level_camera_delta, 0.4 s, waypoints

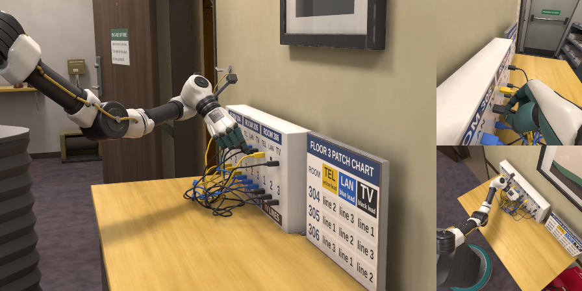R 66 327 1605, 53 84 7, 15 -1 -99, 0, tips 13 42 122, 16 58 125, 7 44 64, -10 40 58, -21 40 52. Base. Camera 496, 0 19 98, 100 2 0

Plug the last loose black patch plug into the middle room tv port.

R502500499500500500500t503492501i500502499m500499504r500500503l501500505 B500500500
